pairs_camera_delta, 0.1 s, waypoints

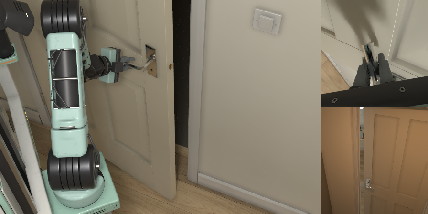R -104 -152 1842, 66 -14 74, 9 -96 -26, 16. Camera 2385, -3 -59 -81

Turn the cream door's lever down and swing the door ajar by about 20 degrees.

position x=-18 y=+9 z=-10 rotation rx=+3.7 ry=-3.4 rz=+4.1 grip=-16
